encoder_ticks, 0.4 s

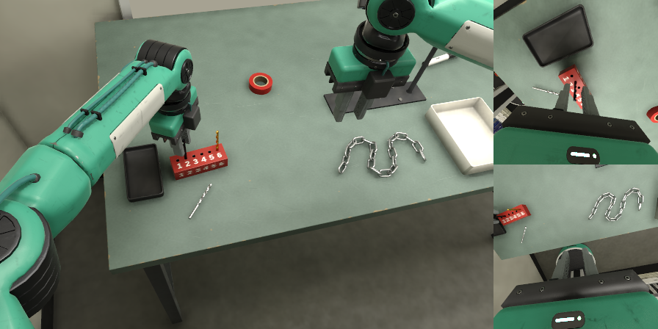R joints 99 30 -87 85 97 -98 58, 652 -147 258, 0 0 -100, -5 -100 0, 26. L joints 89 14 -102 49 101 -80 92, 773 124 81, -3 -5 -100, 85 -53 0, 24. Torso joints 653. Camera 303 147 715, 52 -19 -83, -25 -97 6
3170,2395,1057,3016,3146,936,2706,26,3064,2205,883,2606,3200,1140,3093,24,653

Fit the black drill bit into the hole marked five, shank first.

3170,2395,1057,3016,3146,936,2706,26,3063,2204,884,2604,3200,1139,3091,0,653
